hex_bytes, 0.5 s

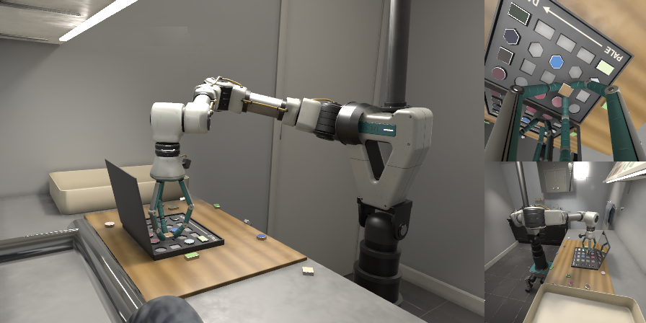R -175 352 859, 1 100 0, 57 -1 -82, 23, tips 0 -16 199, 16 9 199, -16 10 199. Base. Camera 1228, 1 18 98, 100 -4 0

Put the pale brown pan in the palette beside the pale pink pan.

7FC80581C800800800D778007CA805893822827760823824800800800
